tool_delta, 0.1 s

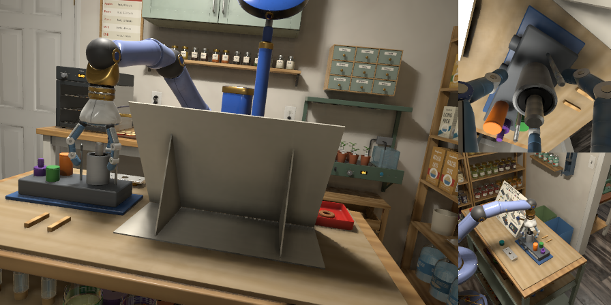R -300 197 768, -1 100 0, -10 0 -99, 80, tips 0 -48 147, 41 24 146, -42 24 147. Base. Camera 313, 2 18 98, 99 -11 0

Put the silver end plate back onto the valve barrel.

R500500489500500500501t500500500i501500500m499500500 B500500500
